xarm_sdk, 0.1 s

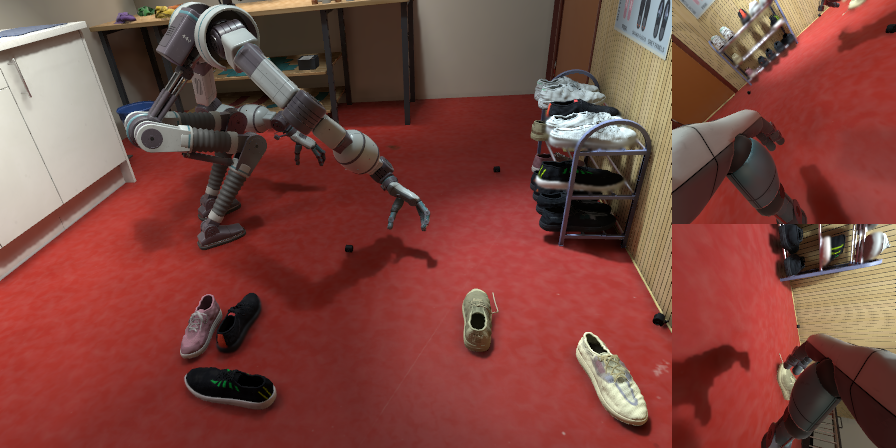R 494 -814 154, -53 -52 -67, 69 -72 1, 107, tips 21 -6 153, 30 122 155, 6 122 154. L 521 1 158, 7 7 -99, -70 72 0, 108, tips 21 7 153, 30 -123 154, 6 -122 155. Base. Camera -468 -2025 1109, 41 76 -51, 84 -53 -11
right.set_servo_cartesian([494.3, -813.7, 154.0, 179.6, 47.7, 43.6])
right.set_gripper_position(767)
right.move_thumb(21.0, -5.8, 153.3)
right.move_index(30.0, 121.9, 154.8)
right.move_middle(5.8, 122.0, 154.4)
left.set_servo_cartesian([520.8, 0.6, 157.8, 179.9, 6.0, -135.7])
left.set_gripper_position(774)
left.move_thumb(21.3, 6.6, 153.0)
left.move_index(30.2, -122.5, 154.5)
left.move_middle(6.1, -121.8, 154.7)
base.move(0.0, 0.0, 0.0)

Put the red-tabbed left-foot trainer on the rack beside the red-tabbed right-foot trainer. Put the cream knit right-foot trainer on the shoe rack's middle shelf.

right.set_servo_cartesian([494.3, -813.9, 154.2, 179.5, 47.7, 43.6])
right.set_gripper_position(765)
right.move_index(30.0, 121.4, 154.8)
right.move_middle(5.8, 121.4, 154.3)
left.set_servo_cartesian([520.8, 0.7, 158.1, 179.9, 6.1, -135.7])
left.set_gripper_position(771)
left.move_middle(6.1, -122.0, 154.7)
base.move(-28.3, -23.1, 0.0)
